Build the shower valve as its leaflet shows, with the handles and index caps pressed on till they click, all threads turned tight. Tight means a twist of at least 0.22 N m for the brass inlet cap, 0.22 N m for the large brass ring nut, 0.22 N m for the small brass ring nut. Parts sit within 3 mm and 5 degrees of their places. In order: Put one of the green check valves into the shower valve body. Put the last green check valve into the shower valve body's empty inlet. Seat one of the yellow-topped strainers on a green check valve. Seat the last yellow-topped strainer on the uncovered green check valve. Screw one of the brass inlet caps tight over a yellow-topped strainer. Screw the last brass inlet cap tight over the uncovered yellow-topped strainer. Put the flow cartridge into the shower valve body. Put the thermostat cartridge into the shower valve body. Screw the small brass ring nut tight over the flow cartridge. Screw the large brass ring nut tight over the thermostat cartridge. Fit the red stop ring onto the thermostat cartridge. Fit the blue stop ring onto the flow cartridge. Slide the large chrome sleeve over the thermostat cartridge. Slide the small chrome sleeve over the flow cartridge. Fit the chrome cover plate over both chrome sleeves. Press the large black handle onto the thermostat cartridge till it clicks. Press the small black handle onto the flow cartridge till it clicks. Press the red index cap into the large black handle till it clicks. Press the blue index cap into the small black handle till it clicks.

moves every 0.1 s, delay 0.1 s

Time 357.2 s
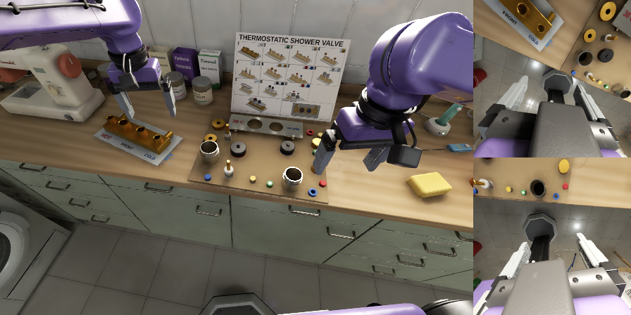C552 R552586311500600500600500508094e622544266 L447589356500600500600500507094e426518276 E495551

hold
B501500497
B502500488
B504500475
B506500462
R502500500 L503500501 B508500451
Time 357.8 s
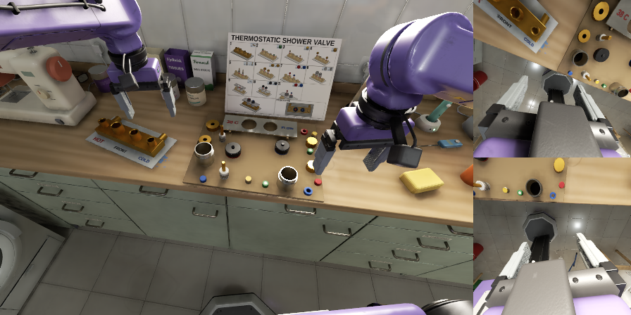C551 R553586311500600500600500508094e622544268 L447589356500600500600500507094e425518275 E495551

B510499442
R502500500 B511499433
B513499427
R501500499 L501500500 B513499423
B514499420
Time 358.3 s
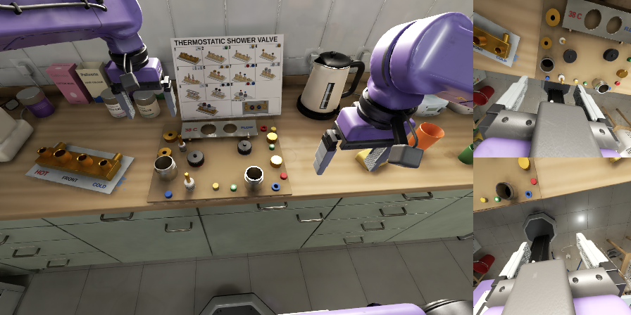C552 R553586311500600500600500508094e621544268 L447589356500600500600500507094e424518273 E495551

B514499418
B514499419
B513499423
B512499429
B511499436
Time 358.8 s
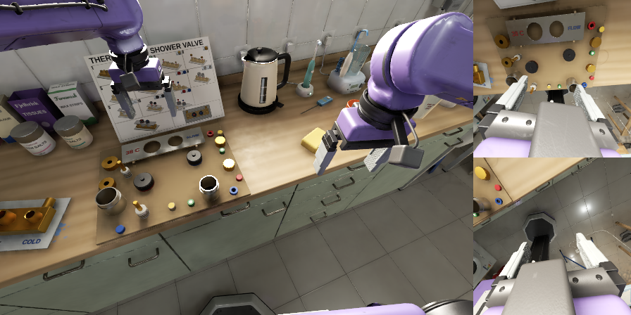C552 R553586311499600500600501508094e621544268 L447589356500600500600500507094e424518273 E495551

B509499445
R499500500 B507499455
L499499499 B506500467
L498499499 B504500479
hold
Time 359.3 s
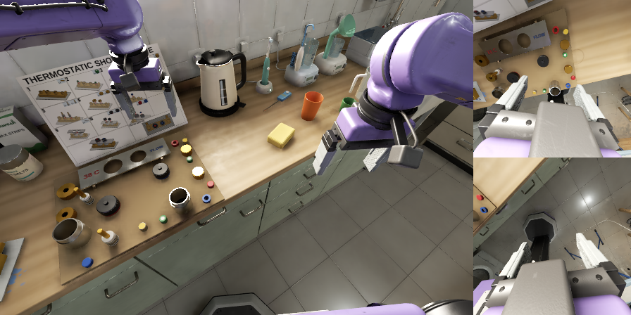C552 R553586311499600500600501508094e621544266 L447588356500600500600500507094e425518275 E495551

R498499500 L497500499
hold
hold
hold
hold
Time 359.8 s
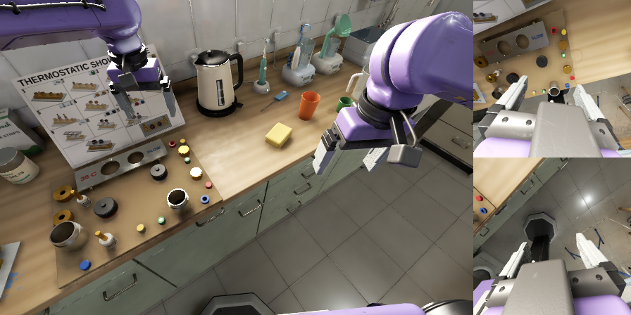C551 R552586311500600500600500508094e622544266 L447588356500600500600500507094e426518276 E495551

E502500
E517498
E546495
E581491
E613488
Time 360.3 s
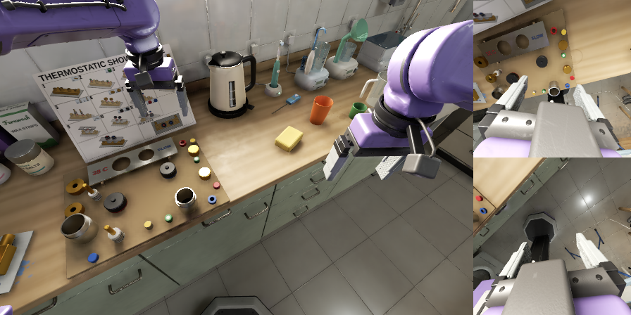C551 R560586306500600500600500498094e625544254 L459589360500600500600500498094e430518283 E501551

E632486
E636485
E624486
E597489
E561493
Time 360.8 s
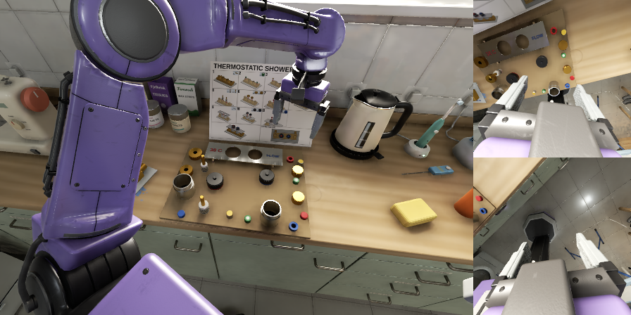C547 R593587253500600500578500438094e613546172 L546590357500600500578500437094e476519313 E538547

hold
hold
hold
hold
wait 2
L501505500500499500460
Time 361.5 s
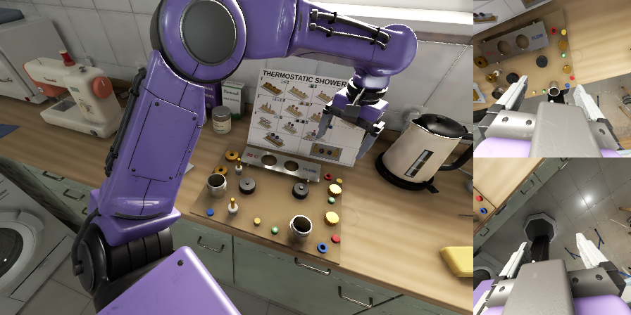C546 R595588238500600500568500426094e602546155 L565590348500600500567500426094e489520316 E547546

L502512499500498500460
L505526498500495500460
L508537497500493500470
L512546496500490500500
L515550495500487500500
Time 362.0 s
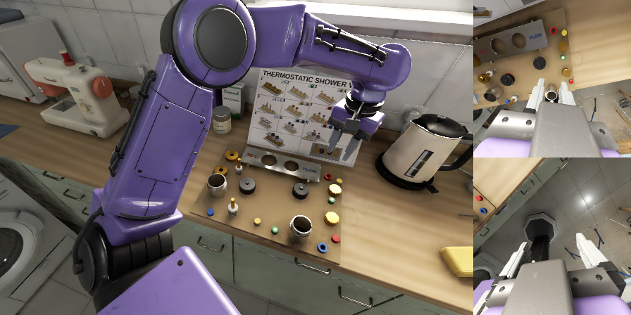C546 R595588238500600500567500426094e602546155 L567599348500600500572500430031e492521316 E547546

L517552494500485500500
L518553493500484500500
L517553493500485500500
L515553494500486499500
L512551495500489499500
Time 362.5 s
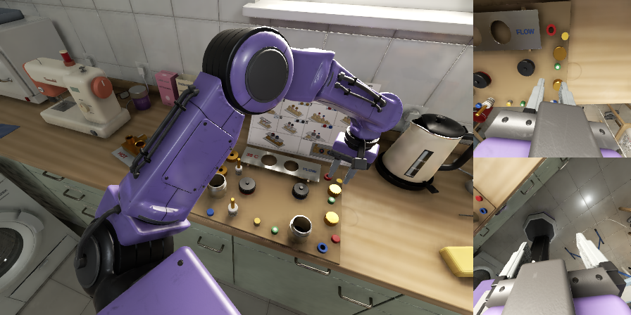C546 R595588238500600500567500426094e602546155 L573621345499600500585501447031e503529316 E547546

L509547497500492499500
L505537498501495499500e513519505
L503526499e508513504
L501514499
L500506500
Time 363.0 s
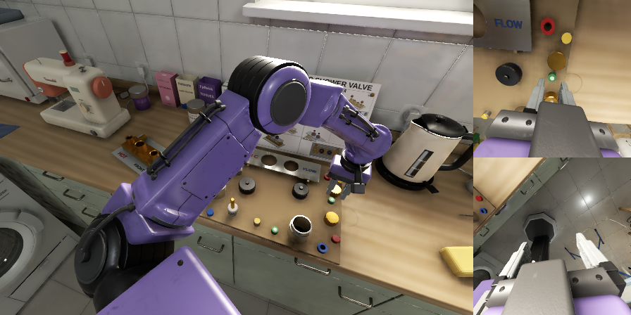C546 R595588238500600500568500426094e602546155 L576638344500600500589500455031e510538317 E547546

L500501500500500500500
hold
L500500500
hold
L499501500
L500502501
L500507501
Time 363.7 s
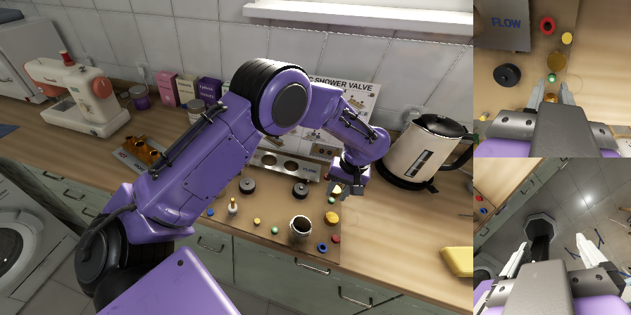C546 R595588238500600500567500426094e602546155 L576639344500600500589500455031e511539317 E547546

L500515501
L500521500
L500521500
L500516500
hold
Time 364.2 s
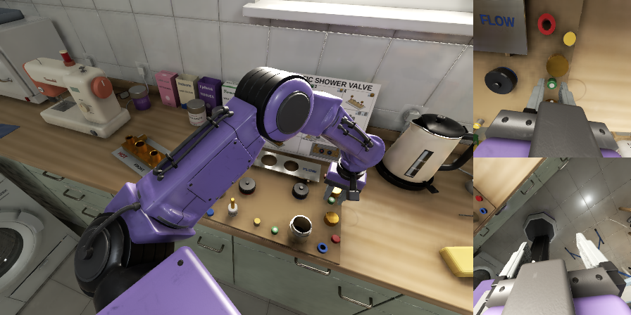C546 R595588238500600500567500426094e602546155 L577646344500600500590500455031e513542318 E547546

hold
hold
hold
L500500500500500500478
hold
hold
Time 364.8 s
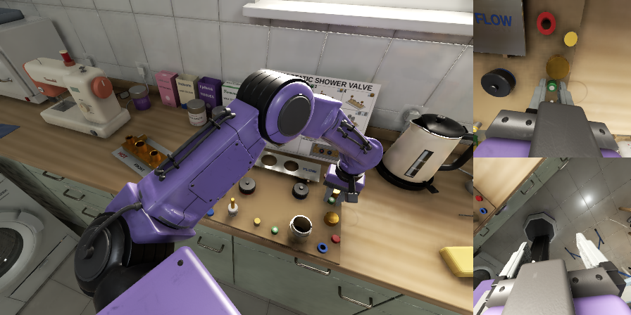C546 R595588238500600500568500426094e602546155 L577647344500600500590500455019e513543318 E547546

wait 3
L500490500
L499478500
L498459501
L495447501
L485447503
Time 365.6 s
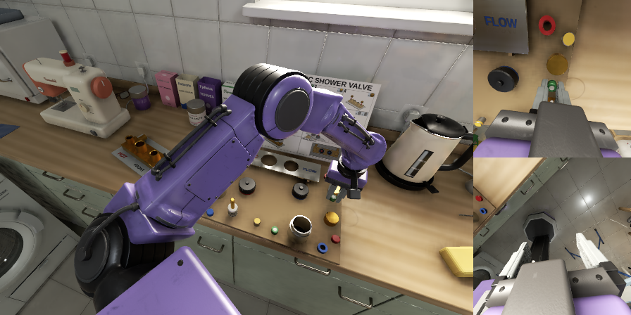C546 R595588238500600500568500426094e602546155 L576641344500600500590500455019e512540317 E547546

L472456506
L453473511
L438486515e454470508
L425496517
L420499518
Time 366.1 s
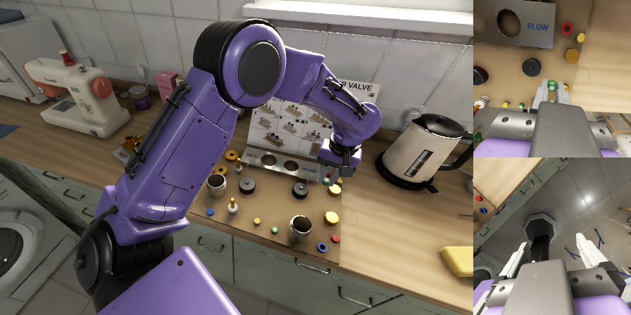C546 R595588238500600500568501426094e602546156 L563625348500600500590500455019e498526317 E547546

L416500519
L416500519
L416501518
L416501518e441491501
L416501518
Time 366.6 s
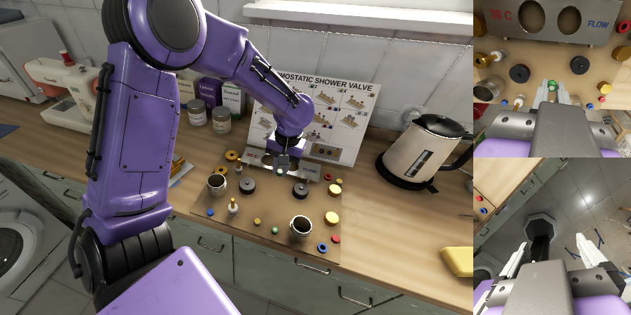C546 R595588238500600500568501426094e602546155 L530624356501600500589499455019e475517319 E547546

L415501519
L415501518e459493486
L416501518e487487477
L416500518e508485474
L417499520e513488480
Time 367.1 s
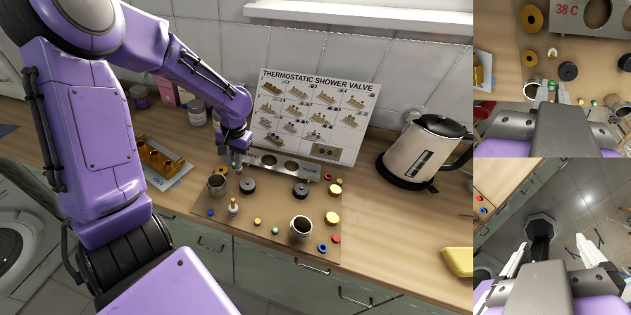C546 R595588238500600500568500426094e603546155 L495625363501600500589499455019e454514316 E547546

L416499520e506495490
L416499521e498500499
L416500520e492503505
L421501518e491506510
L433508514e495509516
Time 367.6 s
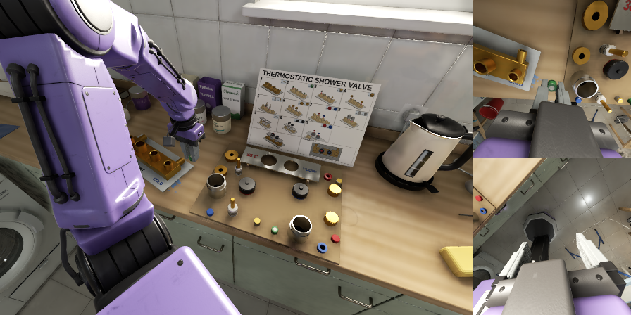C546 R595588238500600500568500426094e602546155 L461624372501600500589499455019e455511311 E547546

L448515511e501512520
L467520507e507512522
L481520505e509511519
L492514502e508507512
L497507501
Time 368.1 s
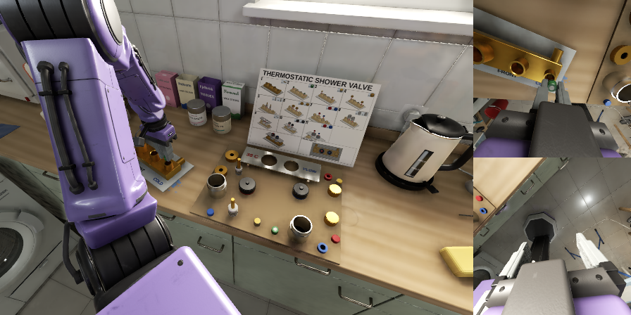C546 R595588238500600500567500426094e602546155 L441630376500600500590499455019e454516319 E547546

hold
hold
hold
hold
L500502500
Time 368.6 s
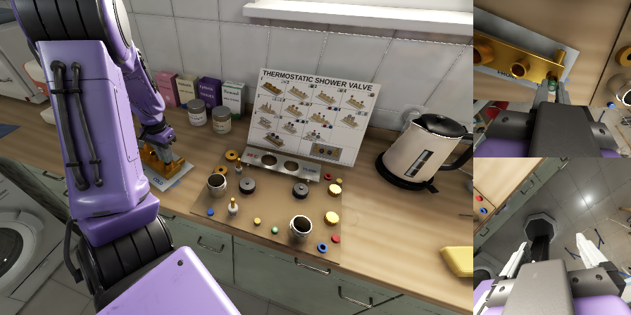C546 R595588238500600500567500426094e602546155 L440632377500600500589500455019e455517320 E547546

L500504500e504502504
L500506500e507503506
L500508500e507504507
L500509500e504505507
L500509500
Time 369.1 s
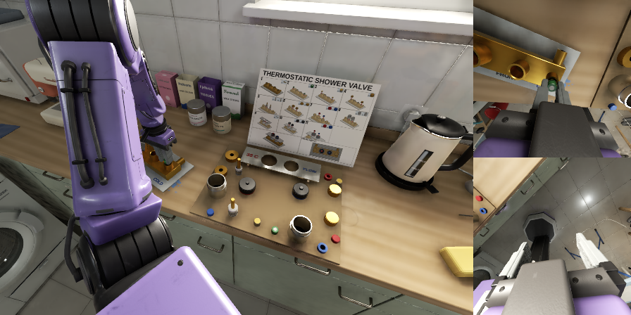C546 R595588238500600500568500426094e602546155 L440634377500600500590500456019e457518322 E547546

hold
hold
L500501500
hold
hold
L500500500500500500510
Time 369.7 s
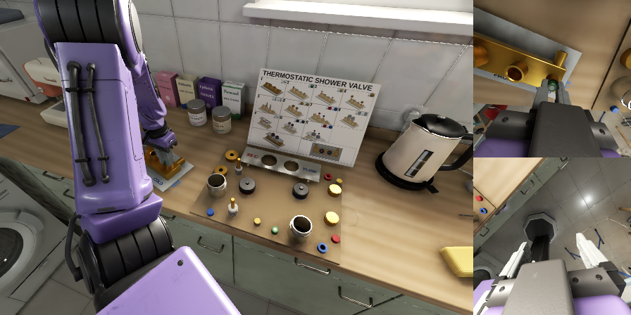C546 R595588238500600500567500426094e602546155 L440636377500600500589500455019e457519323 E547546

hold
hold
hold
hold
hold
L505489498500501500500
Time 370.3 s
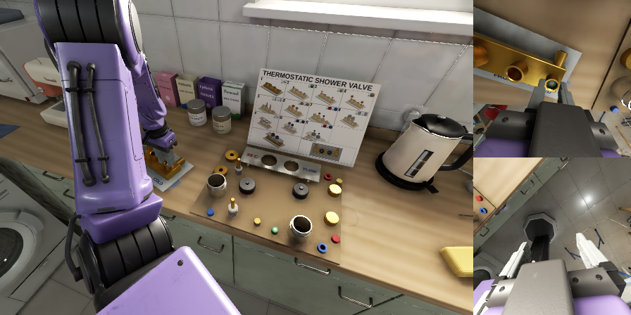C546 R595588238500600500568500426094e602546155 L440636377500600500590500455029e457519323 E547546

L511479496500503500503e515489486
L525473492500506500500e529486480
L539475487500509500500e534486477
L555484481500512500500e534487474
L565492475500514500500e532488472
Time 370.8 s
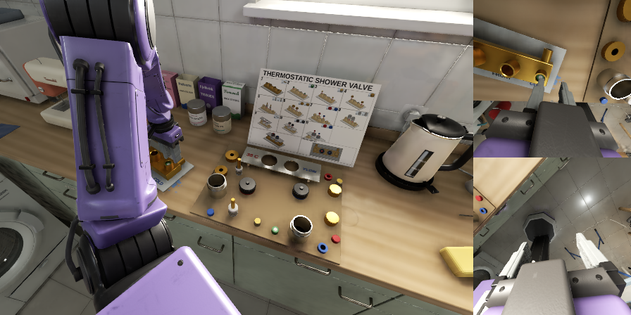C546 R595588238500600500567500426094e602546155 L449628374500600500586500449032e465515318 E547546

L572498470499515500500
L576500465499516500500
L579500460499516499500
L580500455500516499500
L579500451500516499500
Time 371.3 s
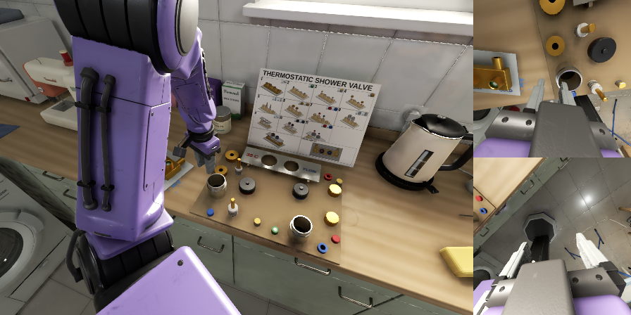C546 R595588238500600500567500426094e602546155 L479627360499600500573501431032e479510305 E547546

L578500447500516499500
L575500443499516499500
L571500441499516499500
L565503440499516499500
L558507442499515499500e503500484
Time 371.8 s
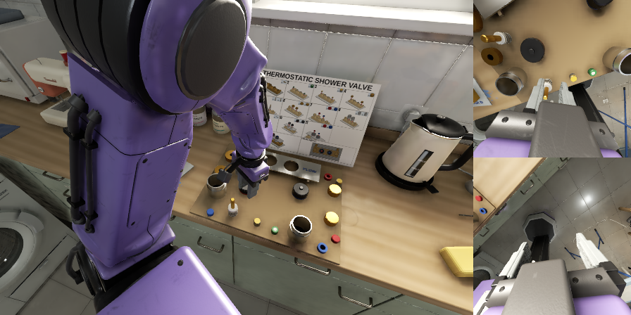C546 R595588238500600500567500426094e602546155 L511627337499600501555501417032e488509288 E547546

L546518450499512499500e503502505
L535528462499510498500
L522531476
L513526487499504498500
L506516494
